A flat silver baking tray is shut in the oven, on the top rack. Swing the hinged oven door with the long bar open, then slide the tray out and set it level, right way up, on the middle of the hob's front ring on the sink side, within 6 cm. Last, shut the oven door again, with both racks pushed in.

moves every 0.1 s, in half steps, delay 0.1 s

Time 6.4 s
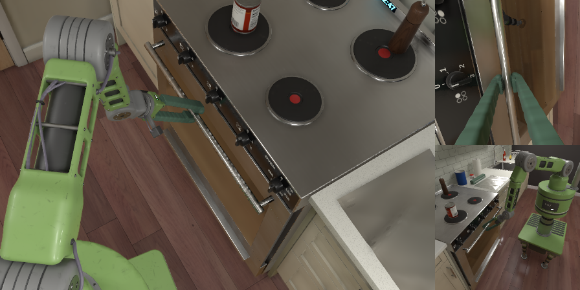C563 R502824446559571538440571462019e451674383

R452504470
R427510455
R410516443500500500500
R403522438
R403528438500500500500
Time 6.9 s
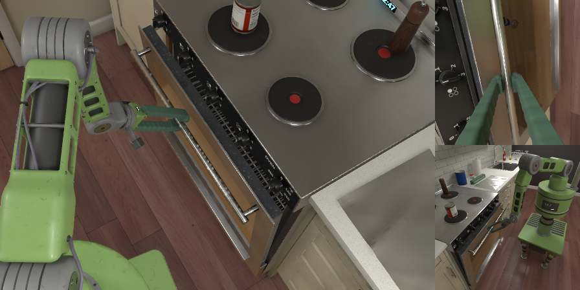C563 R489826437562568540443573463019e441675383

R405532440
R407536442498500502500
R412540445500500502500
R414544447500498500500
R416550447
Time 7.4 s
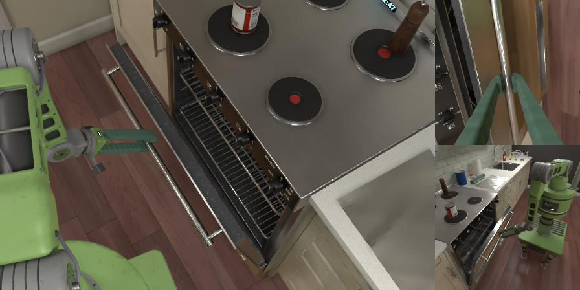C563 R465835422564565541445576465019e417683381

R416554449499498504500
R419558450498500502500
R421560452
R423562454498498502500
R427564455
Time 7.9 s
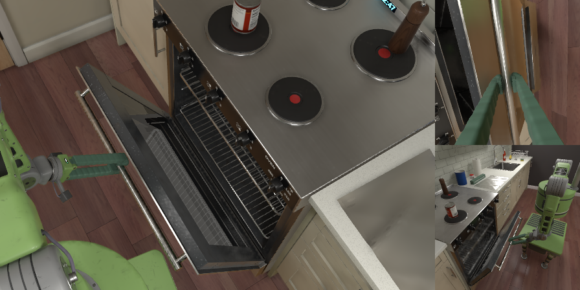C563 R444849409566563541447578466019e393698373

R430568457501498504500
R432572459500498502500
R434574460
R439572464500498502500
R450566470
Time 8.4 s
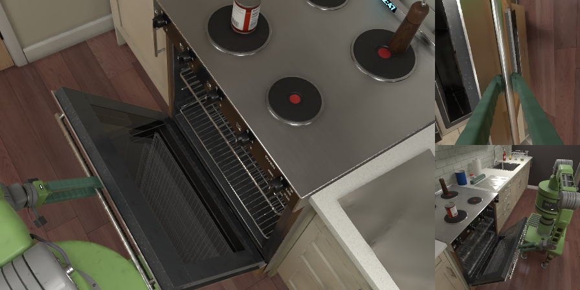C563 R426867397567561542449579467019e376718359

R458556475
R470542484499498504500
R478530489
R485522494
R489516495499500504523
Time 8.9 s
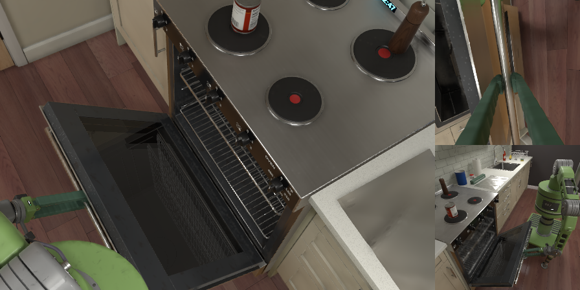C563 R417879391567560543450580467019e371733348

R494510499
hold
hold
hold
hold
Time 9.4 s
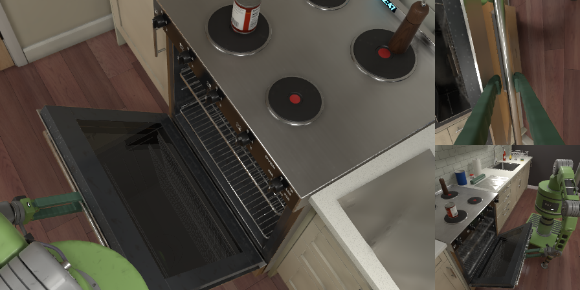C563 R416881391567561543449579467036e371734346

hold
hold
hold
hold
R496488497
R485480490
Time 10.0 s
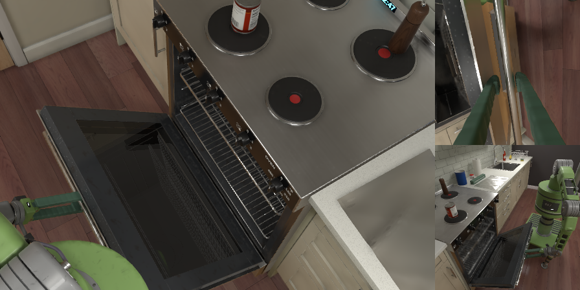C563 R416881390566562542448579466040e371734347

R467466478
R449454468
R440446460
R442436459
R462420471
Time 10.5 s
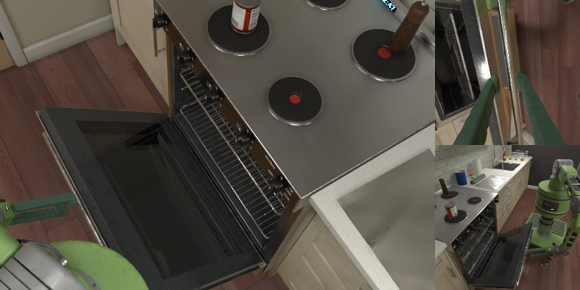C563 R404869383566561543448579467042e361725340

R488408485
R512404498
R531408508
R557428517
R578452526
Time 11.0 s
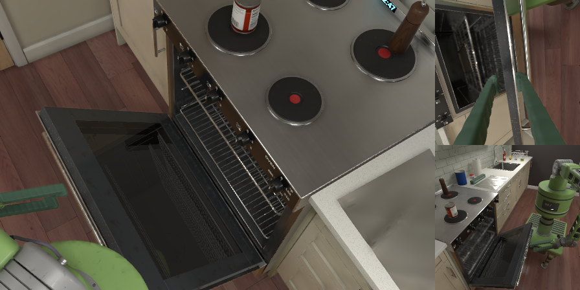C563 R405844381565562543448578466042e357699340

R593476530
R595494534
R597506533
R598510535
R596512536502498498500
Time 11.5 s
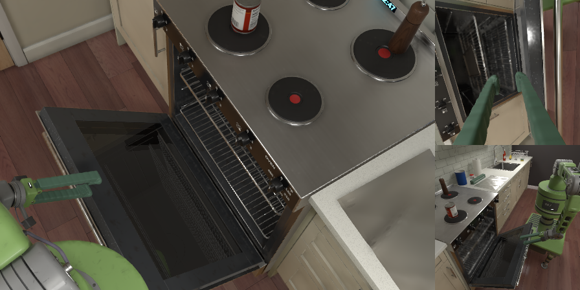C563 R431841390566562542448578467042e371693357

R594514536503498496500
R592518538
R592522538504500497500
R592522538503500496500
R592524538
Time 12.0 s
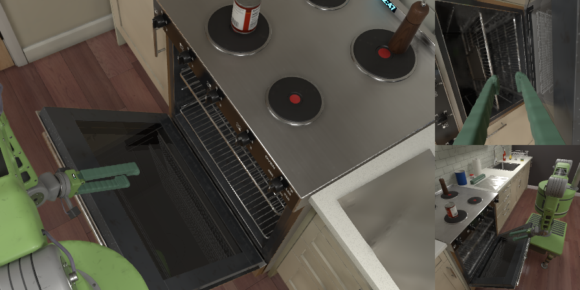C563 R457846400568560543450580468042e394699373

R590524540503498496500
R592524538
R592522538504498497500
R592522538503500496500
R592522538503500496500
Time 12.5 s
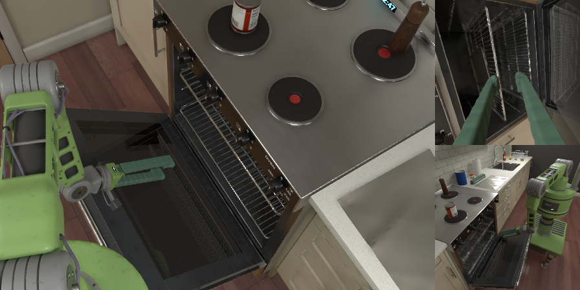C563 R483852411570557544452582469042e421708383

R592522540
R592522540504498497500
R590524538
R588528541502498498500
R586532543502498498500
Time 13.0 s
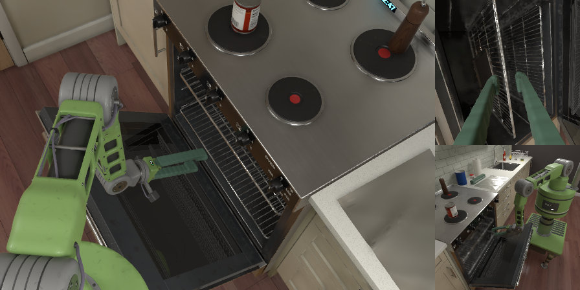C563 R509859422571554545455584471042e448717384

R582542543502500498500
R577546546
R569548545
R562546542
R551538534
